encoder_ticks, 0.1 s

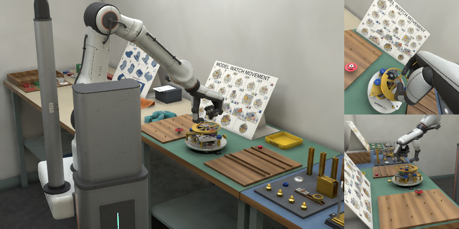R joints 75 4 127 -8 8 5, 218 -530 121, 2 -9 -100, 24 -97 9, 15, tips 24 41 155, 24 93 157, 9 62 105, -14 57 94, -30 55 84. Torso joints 519. Base. Camera -1591 372 872, 87 -36 -34, -38 -92 0
2904,2090,3498,1953,2139,2100,15,24,41,155,24,93,157,9,62,105,-14,57,94,-30,55,84,519,0,0,2048

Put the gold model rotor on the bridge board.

2902,2090,3499,1931,2139,2126,16,24,41,155,24,92,156,9,61,105,-14,57,93,-31,56,84,519,0,0,2048
